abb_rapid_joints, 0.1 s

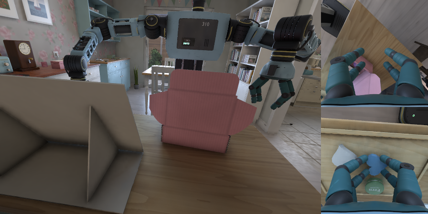R joints 31 88 -61 92 86 -60 -86, 364 -518 25, -1 0 -100, -2 100 0, 24, tips 19 -21 130, 19 19 130, -19 22 131, -19 -20 131. L joints 64 50 -64 105 75 -100 -94, 468 214 171, 0 0 -100, 81 59 0, 43, tips 19 30 131, 19 -30 131, -19 -30 131, -19 30 131. Torso joints 757. Base. Camera 958 -128 323, -92 -4 -38, -7 100 5
T_ROB_R: MoveAbsJ [30.9,87.8,-61.4,92.1,86.3,-59.9,-86.2], vmax, fine, tool0;
T_ROB_R: g_MoveTo 24.0;
T_ROB_R: Set_thumb [19.2,-21.0,130.3];
T_ROB_R: Set_index [18.6,19.1,130.3];
T_ROB_R: Set_middle [-18.6,22.2,131.0];
T_ROB_R: Set_ring [-18.6,-19.6,130.6];
T_ROB_L: MoveAbsJ [63.6,49.6,-63.7,105.0,75.0,-99.6,-93.9], vmax, fine, tool0;
T_ROB_L: g_MoveTo 43.2;
T_ROB_L: Set_thumb [18.6,29.6,131.0];
T_ROB_L: Set_index [18.6,-29.7,131.2];
T_ROB_L: Set_middle [-18.6,-30.2,131.3];
T_ROB_L: Set_ring [-18.6,30.1,131.4];
Set_torso [757.2];
Set_base [0.0,0.0,0.0];

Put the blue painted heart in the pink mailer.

T_ROB_R: g_MoveTo 6.1;
T_ROB_R: Set_thumb [18.2,6.0,116.8];
T_ROB_R: Set_index [18.6,-17.9,108.3];
T_ROB_R: Set_middle [-18.6,-18.7,106.1];
T_ROB_R: Set_ring [-18.6,18.0,107.8];
T_ROB_L: g_MoveTo 43.7;
T_ROB_L: Set_thumb [18.6,29.9,131.0];
T_ROB_L: Set_index [18.6,-30.2,131.5];
T_ROB_L: Set_middle [-18.6,-30.8,131.2];
T_ROB_L: Set_ring [-18.6,30.7,131.3];
Set_base [0.0,-0.1,0.0];
